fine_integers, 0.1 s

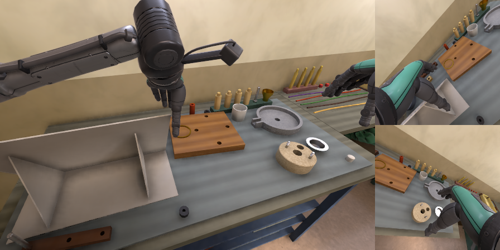R 475 -401 280, 5 8 -100, 100 -4 5, 96, tips 15 -12 123, 21 106 124, 4 106 125, -13 107 122, -28 104 102. L 497 -2 248, 0 0 -100, -100 0 0, 96, tips 15 12 123, 21 -106 124, 4 -106 125, -13 -107 122, -28 -104 102. Base. Head -4 29. Camera 158 -6 483, 79 -6 -61, -7 -100 1
47493,-40073,28040,-22477,-21577,-1442,9600,1494,-1202,12307,2112,10563,12425,394,10632,12533,-1255,10667,12163,-2816,10435,10223,49732,-185,24760,22221,-22199,-2,9600,1511,1200,12309,2106,-10571,12421,400,-10626,12528,-1251,-10685,12156,-2810,-10443,10218,0,0,0,-680,5079

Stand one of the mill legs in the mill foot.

50553,-41783,27216,-22424,-21142,-2500,9600,1492,-1200,12307,2112,10562,12425,393,10631,12533,-1256,10666,12164,-2816,10434,10224,49725,-169,24699,22226,-22194,-14,9600,1511,1200,12309,2106,-10571,12421,400,-10626,12528,-1251,-10685,12156,-2810,-10443,10218,-1,1,1,-675,5102
